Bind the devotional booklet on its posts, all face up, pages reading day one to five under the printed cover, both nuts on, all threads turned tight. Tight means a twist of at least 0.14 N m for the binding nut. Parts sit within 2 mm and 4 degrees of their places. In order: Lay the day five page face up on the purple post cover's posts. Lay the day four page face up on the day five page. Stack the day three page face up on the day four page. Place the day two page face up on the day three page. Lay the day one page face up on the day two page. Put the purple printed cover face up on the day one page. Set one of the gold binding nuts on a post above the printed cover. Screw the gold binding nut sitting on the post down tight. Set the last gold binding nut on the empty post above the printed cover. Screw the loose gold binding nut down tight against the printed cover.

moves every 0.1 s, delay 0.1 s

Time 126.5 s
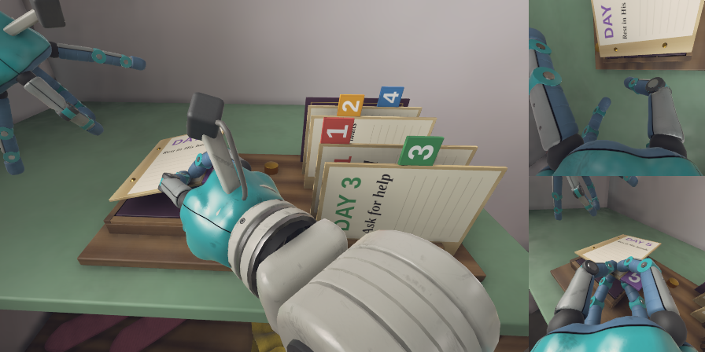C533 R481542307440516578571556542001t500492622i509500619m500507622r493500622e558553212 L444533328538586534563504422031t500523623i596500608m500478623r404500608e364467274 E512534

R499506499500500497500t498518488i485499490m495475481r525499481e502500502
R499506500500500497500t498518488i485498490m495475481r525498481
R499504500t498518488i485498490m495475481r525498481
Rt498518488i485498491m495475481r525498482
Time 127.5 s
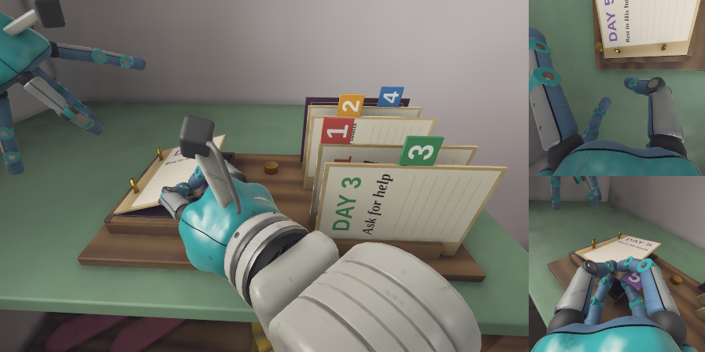C533 R481545307441519578573553542002t500492623i509500620m500507622r493500622e558553212 L444533328538586534563504422031t500523623i596500608m500478623r404500608e364467274 E512534

R500497499t500498500i503500500m500503500r498500500
R502497497t500497499i503500500m500503499r497500499
R504498493t500495500i506500502m500506500r494500500
R506497489501499499500t500495500i507500502m500506500r493500500
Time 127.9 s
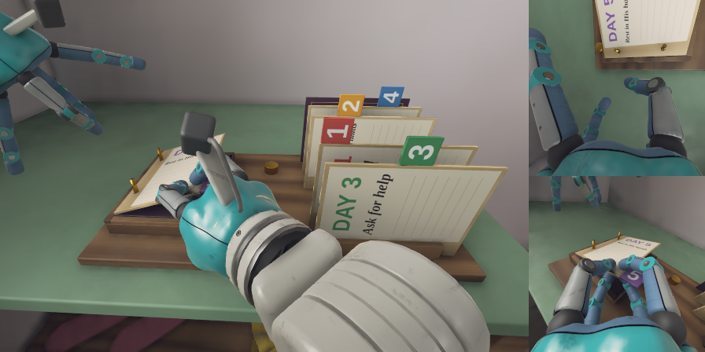C533 R481544306441519579573553542008t500489623i512500620m500510622r490500623e559553212 L444533328538586534563504422031t500523623i596500608m500478623r404500608e364467274 E512534

R508495487502498498500i505500502
R507490488503495496500i501500502
R503482491505492494500i499500501r499500500
R499474494507490492500i498500501m500500501
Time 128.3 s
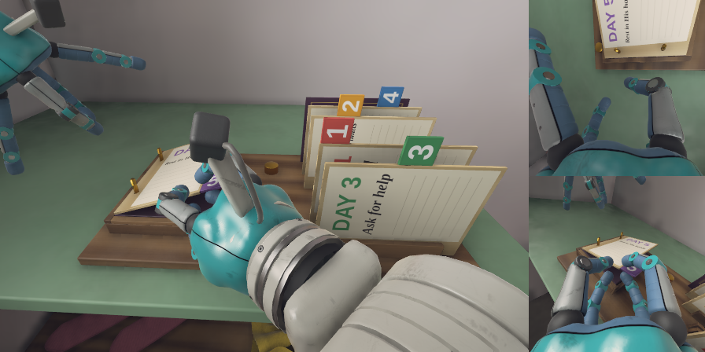C533 R484541301438518576573548548019t500484623i518500623m500516623r483500623e564554210 L444532328538586534563504422031t500523623i596500608m500478623r404500608e364467275 E512534

R495469496508488490500t500498500i501500500m500502500r498500500e524492541
R492466497509487490500t500495500i504500500m500505500r496500500e522488548
R492465498509487490500m500506500e519484550
R497466500508488490500e520479550
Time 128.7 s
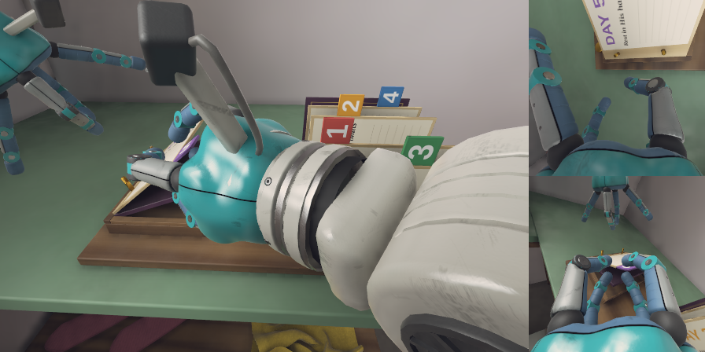C533 R481528299427519566568531566026t500481623i519500623m500520623r481500623e574551226 L444533328538586534563504422031t500523623i596500608m500478623r404500608e364467274 E512534

R503467504508488490500m500502500
R513471509509487490500m500499500
R522474514509487490500
R527474517509487491500
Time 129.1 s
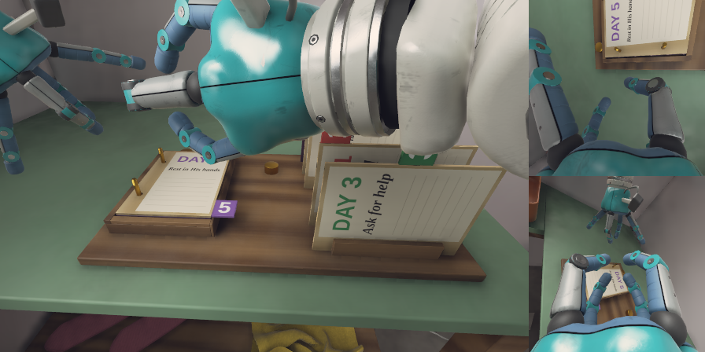C533 R484515301419523554557511581030t500479623i521500623m500522623r479500623e585539248 L444532328538586534563504422031t500523623i596500608m500478623r404500608e364467274 E512534

R529474518508487491500
R531475518508487490500
R532477517508487490500e545431518
R534483516508487490500
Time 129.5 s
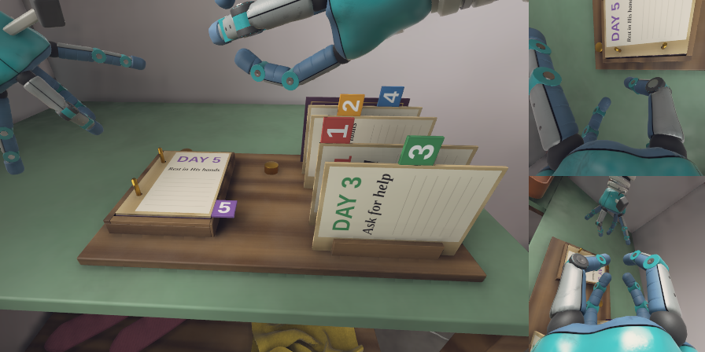C533 R495506308414528543543495590029t500479623i521500623m500521623r479500623e605515262 L444532328538586534563504422031t500523623i596500608m500478623r404500608e364467274 E512534

R538489516508487490500
R543496516508488491500e528463490
R545502515508488491500e520489485
R545506513508487490500
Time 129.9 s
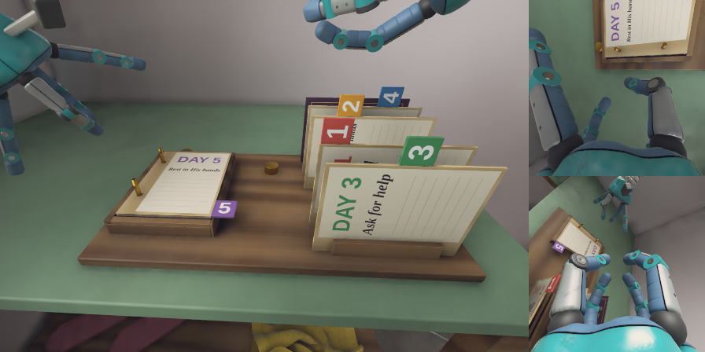C533 R514502316412537530522476595029t500479623i521500623m500521623r479500623e621491262 L444533328538586534563503422031t500523623i596500608m500478623r404500608e364467274 E512534

R546506513509486490500
R547506513509486490500
R548506513509487490500
R546507514509487490500
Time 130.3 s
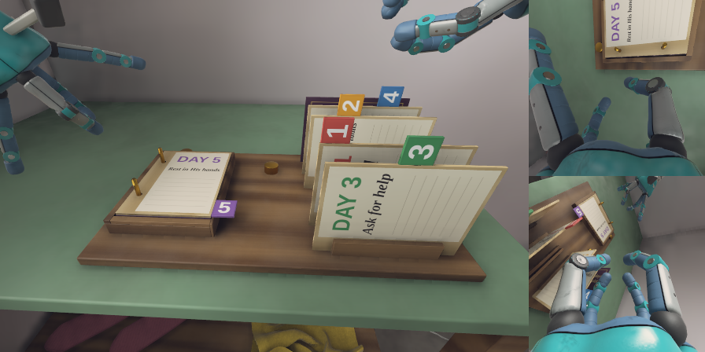C533 R535505323414547518499462593029t500479623i521500623m500521623r479500623e625493257 L444532328538586534563504422031t500523623i596500608m500478623r404500608e364467274 E512534

R542509514508487490500
R534513513508488491500
R526518511508489491500
R519522510508489491500
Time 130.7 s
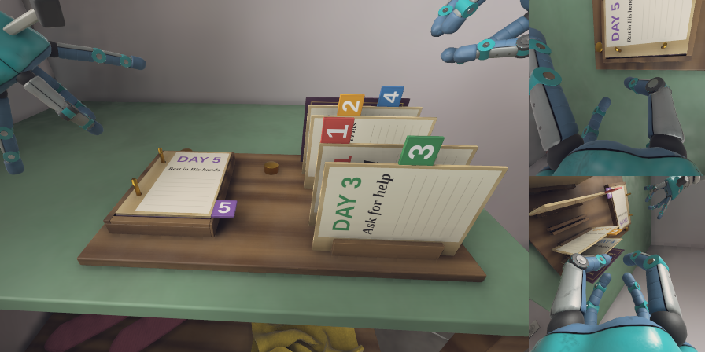C533 R552511329418557509477453585029t500479623i521500623m500521623r479500623e625492258 L444532328538586534563504422031t500523623i596500608m500478623r404500608e364467274 E512534

R513525509507490492500
R509525508506492493500
R507521507505493494500
R505513505504495496500
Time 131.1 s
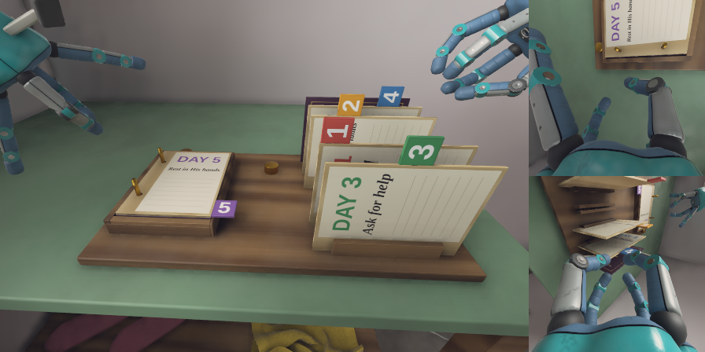C533 R557521332423564504461449577029t500479623i521500623m500521623r479500623e621494261 L444532328538586534563504422031t500523623i596500608m500478623r404500608e364467274 E512534

R501505502502498498500e498497503
hold
hold
hold
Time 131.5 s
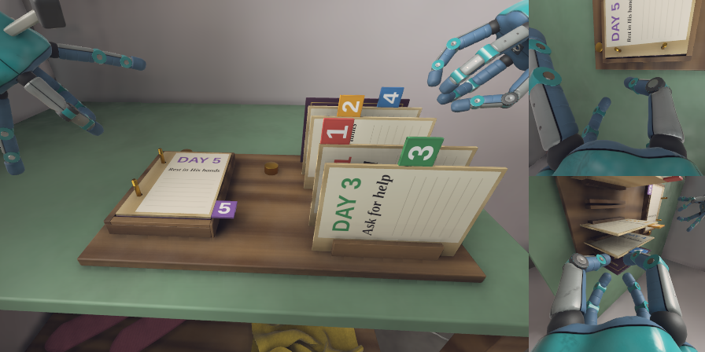C533 R558526334426567503456448573029t500479623i521500623m500521623r479500623e620494263 L444533328538586534563504422031t500523623i596500608m500478623r404500608e364467274 E512534

R496502499
R492505500t500502500i498500500m500498500r502500500
R489507500t500504498i493500497m500493497r506500497
R488508500t500502500i497500500m500497500r502500500
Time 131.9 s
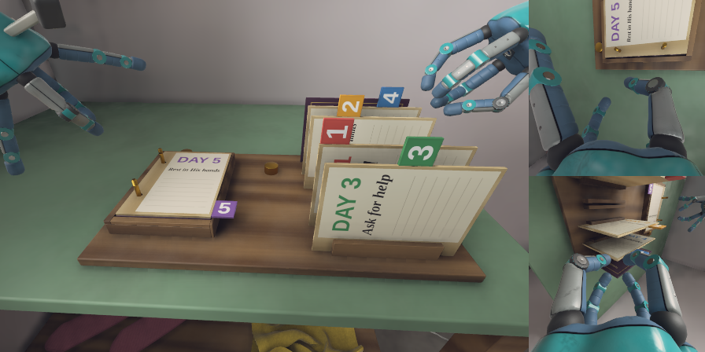C533 R556527334426567503456448573027t500480623i520500623m500520623r480500623e619494263 L444533328538586534563504422031t500523623i596500608m500478623r404500608e364467274 E512534

R488509500t500502500i497500499m500496499r503500499
R488509500t500506498i491500496m500490496r510500496
R489508500t500503501i497500501m500497501r502500501
R490506500500499500500t500502501m500499502r500500502
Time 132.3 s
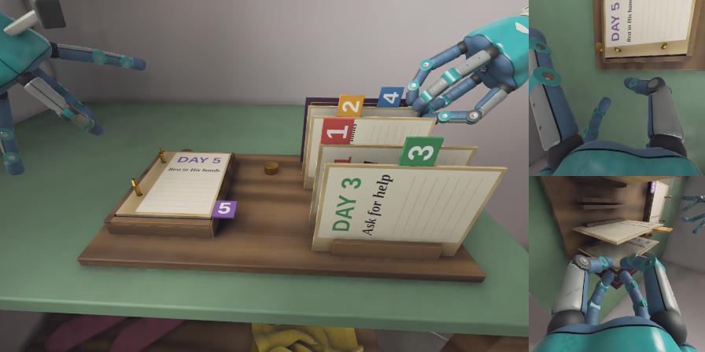C533 R551532334426567503456448573014t500485621i513500620m500512620r487500620e617497264 L444533328538586534563504422031t500523623i596500608m500478623r404500608e364467274 E512534

R495503500t500501502i501500503m500500503r499500503
Rt500504501i497500501m500497501r502500501
Rt500504500i495500500m500495500r504500500
Rt500505500i495500500m500494500r505500500
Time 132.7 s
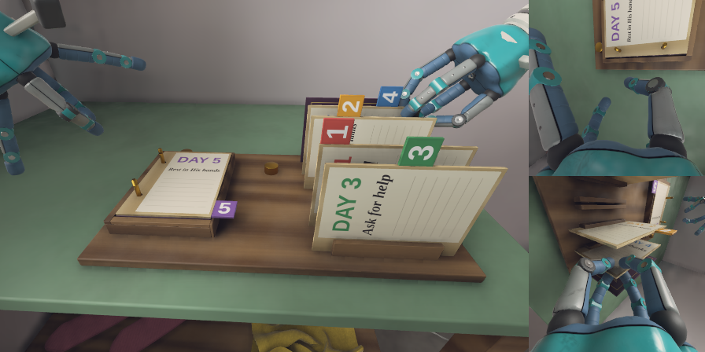C533 R549533334426567502455448573011t500487623i513500623m500512624r487500623e615498265 L444533328538586534563504422031t500523623i596500608m500478623r404500608e364467274 E512534

Rt500505500i495500500m500494500r505500500
Rt500501500i499500500m500499499r505500500
Rt500502499i497500499m500497498r502500499
Rt500510494i486500492m500485491r512500493
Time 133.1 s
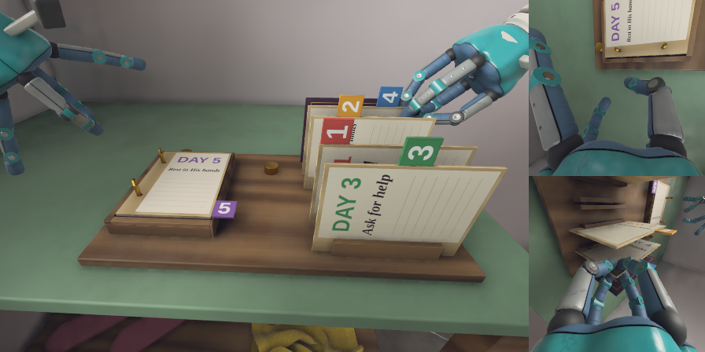C533 R549533334426567502455448573007t500490624i510500624m500510624r490500624e615498265 L444533328538586534563504422031t500523623i596500608m500478623r404500608e364467274 E512534

Rt500517490i476500484m500475484r521500485
Rt500520486i472500478m500470477r527500479
R499497499t500519487i473500479m500471478r525500481
R499491499
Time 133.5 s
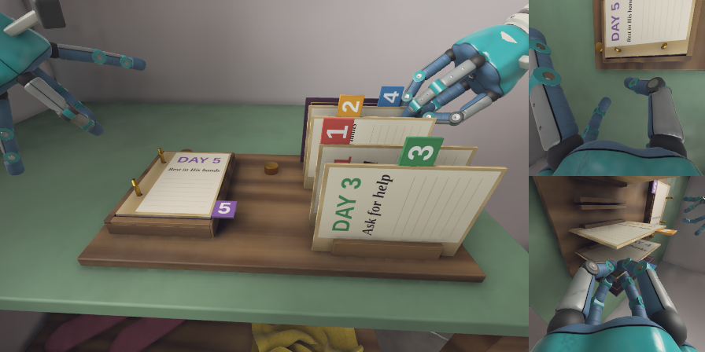C533 R549533334426567502455448573001t500493622i508500623m500507623r493500622e615498265 L444533328538586534563504422031t500523623i596500608m500478623r404500608e364467274 E512534

R499483499500501500500m500472479
R498471499
R497461500499501501500
R496452500498502502500
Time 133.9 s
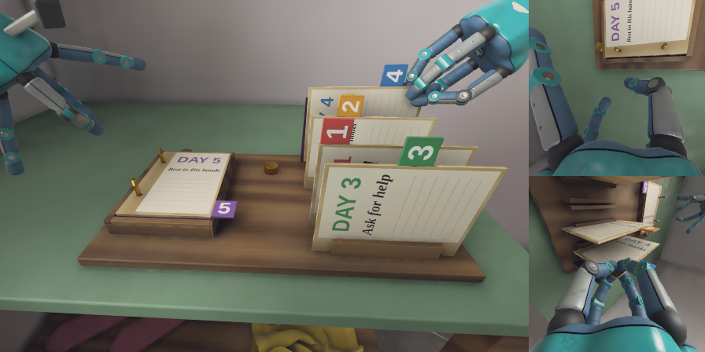C533 R548524334426567503456448573001t500493622i508500623m500507623r493500622e616495265 L444533328538586534563504422031t500523623i596500608m500478623r404500608e364467274 E512534

R494447499498502503500e503475505
R492447498498503503500
R490452496497504504500
R485464490495506506500
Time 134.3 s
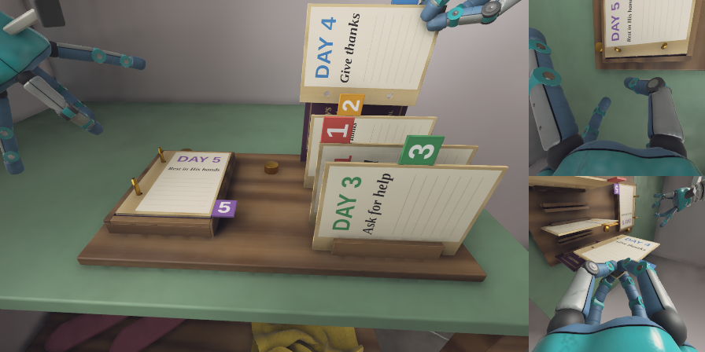C533 R546505334424565504460449576001t500493622i508500623m500507623r493500622e617485268 L444532328538586534563504422031t500523623i596500608m500478623r404500608e364467274 E512534

R481478485493509508500
R477488481491511509500
R475493478491512510500
R474496477491513511500
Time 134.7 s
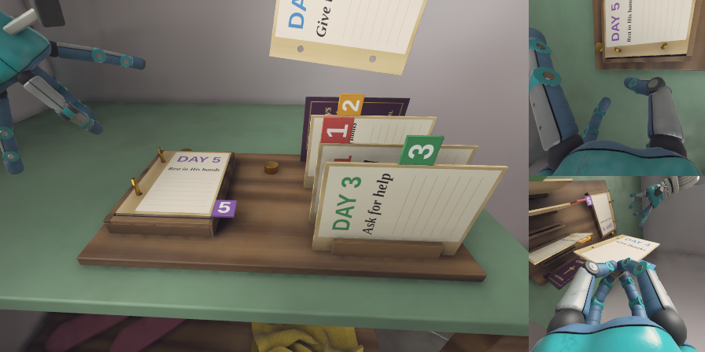C533 R537494328417555508478455587001t500493622i508500623m500507623r493500622e619484266 L444532328538586534563504422031t500523623i596500608m500478623r404500608e364467274 E512534

R474497477490513512500e510507488
R474497477490513511500
R473497478490513511500
R473498478490512511500
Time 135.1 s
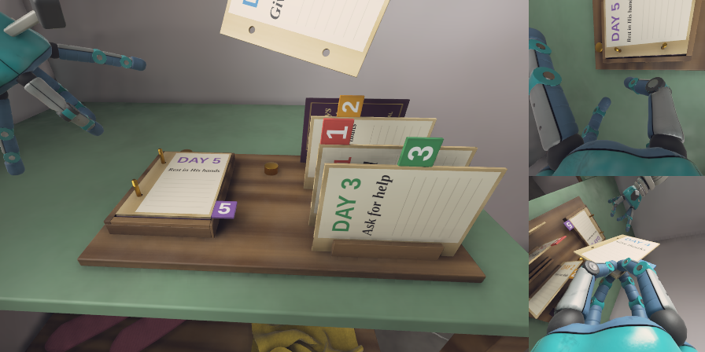C533 R525493318412543518503467594001t500493622i507500623m500507623r493500622e624487261 L444533328538586534563504422031t500523623i596500608m500478623r404500608e364467274 E512534

R474500478490512511500
R476506480491513510500
R477513481491512510500
R477519481491511510500e493527500
